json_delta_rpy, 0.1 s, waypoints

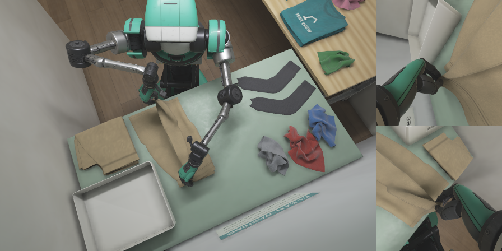R 386 -93 159, -21 29 -93, 55 -75 -36, 0, tips 16 45 121, 21 61 125, 4 59 125, -13 54 122, -28 56 109. L 765 98 75, 35 30 -88, -49 87 10, 0, tips 16 -46 121, 18 -59 125, 4 -55 124, -12 -52 122, -27 -53 109. Base. Camera 833 112 1206, -29 -3 -96, -4 100 -2

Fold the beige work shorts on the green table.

{"right": {"position": {"x": 6.2, "y": -22.5, "z": -10.0}, "rotation": {"roll": 11.1, "pitch": 8.0, "yaw": -1.5}, "thumb": {"thumb_x": 2.5, "thumb_y": 23.7, "thumb_z": -13.0}, "index": {"index_x": -1.1, "index_y": -19.7, "index_z": -8.0}, "middle": {"middle_x": 0.1, "middle_y": -8.1, "middle_z": -3.6}, "ring": {"ring_x": 0.0, "ring_y": 0.7, "ring_z": 0.0}, "little": {"little_x": 0.1, "little_y": 0.9, "little_z": 0.0}}, "left": {"position": {"x": 3.2, "y": -5.6, "z": -4.6}, "rotation": {"roll": 8.4, "pitch": 1.8, "yaw": -0.2}, "thumb": {"thumb_x": 3.3, "thumb_y": -23.8, "thumb_z": -13.1}, "index": {"index_x": 1.4, "index_y": 19.4, "index_z": -8.0}, "middle": {"middle_x": 1.0, "middle_y": 6.7, "middle_z": -3.5}, "ring": {"ring_x": 0.0, "ring_y": -1.3, "ring_z": 0.0}, "little": {"little_x": 0.1, "little_y": 0.0, "little_z": 0.0}}, "base": {"forward": 0.2, "left": -0.4, "turn_left": 0.0}}
